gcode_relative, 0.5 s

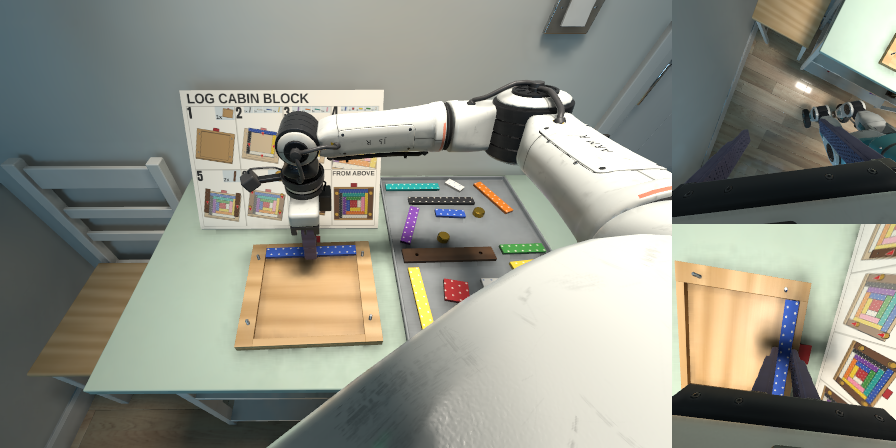R 473 -211 36, 0 0 -100, 85 -53 0, 22. L 260 402 307, 0 0 -100, 0 -100 0, 128. Base. Head -34 48. Camera 135 -45 524, 55 -38 -74, -56 -83 0

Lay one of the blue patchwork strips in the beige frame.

T1 G91 G1 X1.6 Y-1.6 Z-2.7 A0.0 B0.0 C0.0 S37.3
